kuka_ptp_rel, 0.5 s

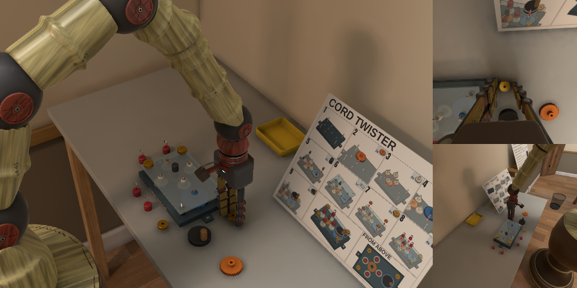R joints -8 20 38 95 0 27 6, 549 77 24, 1 0 -100, 4 -100 0, 36. Torso joints 247. Base. Camera 42 -740 1034, 38 67 -64, 87 -50 -1

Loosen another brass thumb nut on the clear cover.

PTP_REL {A1 -0.67, A2 -4.51, A3 -2.42, A4 1.79, A5 0.42, A6 5.36, A7 10.91}
